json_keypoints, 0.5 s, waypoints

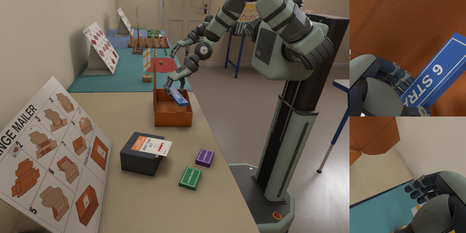R 449 -311 976, 28 13 -95, 88 37 30, 70, tips 12 -2 104, 18 80 105, 3 81 105, -11 81 103. L 511 70 936, 6 1 -100, -97 -22 -6, 34, tips 13 -14 105, 17 -60 105, 3 -61 105, -10 -61 102. Base. Camera 608 929 1318, -10 -86 -50, -99 10 4
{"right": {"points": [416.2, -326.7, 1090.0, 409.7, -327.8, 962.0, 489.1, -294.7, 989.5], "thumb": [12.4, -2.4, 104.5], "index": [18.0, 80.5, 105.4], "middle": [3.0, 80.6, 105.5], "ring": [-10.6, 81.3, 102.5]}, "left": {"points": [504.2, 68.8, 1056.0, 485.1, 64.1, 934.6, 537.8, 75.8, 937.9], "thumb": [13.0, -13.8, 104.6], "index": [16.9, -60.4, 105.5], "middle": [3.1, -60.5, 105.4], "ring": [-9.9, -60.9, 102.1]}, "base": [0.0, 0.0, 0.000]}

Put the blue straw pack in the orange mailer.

{"right": {"points": [416.3, -327.0, 1089.9, 409.7, -328.2, 961.8, 489.2, -295.0, 989.4], "thumb": [12.5, -2.4, 104.5], "index": [18.0, 80.6, 105.4], "middle": [3.1, 80.8, 105.5], "ring": [-10.6, 81.5, 102.5]}, "left": {"points": [521.5, 2.2, 1025.9, 509.8, 1.9, 904.9, 548.9, 0.6, 907.4], "thumb": [12.0, -34.8, 99.6], "index": [17.4, -48.8, 103.1], "middle": [4.1, -53.5, 102.4], "ring": [-10.4, -58.7, 101.5]}, "base": [0.0, 0.1, 0.001]}
